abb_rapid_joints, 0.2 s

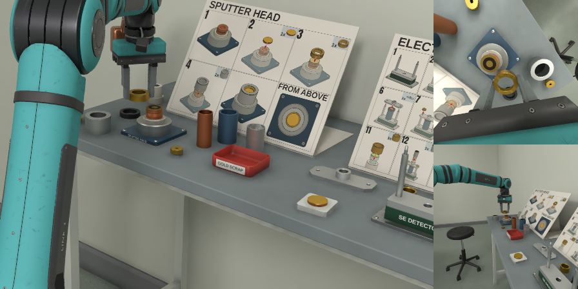R joints -40 21 78 0 81 -29, 686 518 88, 0 0 -100, -93 36 0, 47. Camera -289 -718 600, 66 66 -37, 72 -69 5
MoveAbsJ [-39.7,21.3,77.7,0.0,80.5,-29.1], vmax, fine, tool0;
g_MoveTo 46.9;

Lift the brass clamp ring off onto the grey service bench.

MoveAbsJ [-41.3,22.8,76.6,-0.1,80.3,-16.1], vmax, fine, tool0;
g_MoveTo 37.0;
